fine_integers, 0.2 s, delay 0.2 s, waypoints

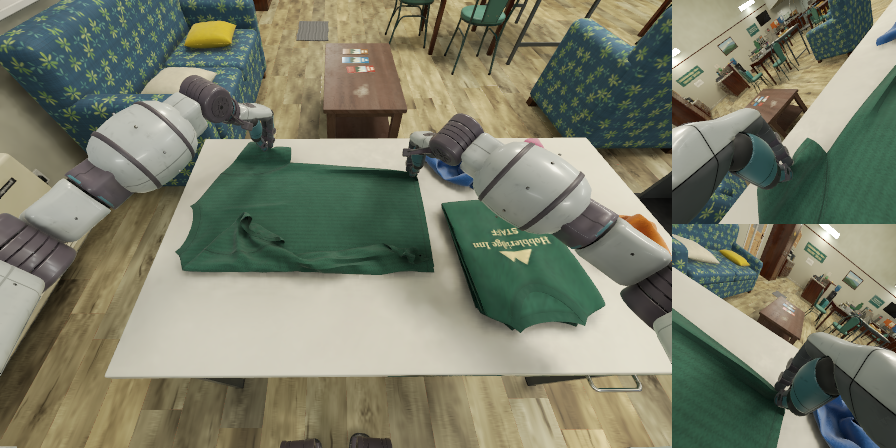R 807 -238 843, 10 0 -100, 100 0 10, 0, tips 21 46 154, 30 65 156, 5 63 154. L 883 221 876, 9 0 -100, -89 44 -8, 0, tips 21 -49 154, 30 -67 155, 6 -62 155. Base. Head 0 55. Camera 193 0 1421, 57 0 -82, 0 -100 0
80734,-23795,84309,21707,21723,1024,0,2140,4630,15395,3033,6524,15556,521,6326,15436,88281,22148,87607,-16144,26045,-747,0,2101,-4937,15378,2981,-6733,15545,598,-6178,15526,0,0,0,-8,9606

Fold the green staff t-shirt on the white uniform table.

79334,-23794,85509,21318,21332,1796,0,2305,6431,14816,2921,5198,15053,640,5860,15203,85281,22150,91607,-16710,25032,-1453,0,2287,-6644,14814,2913,-5479,15062,653,-5613,15249,-93,-2,0,-7,9587
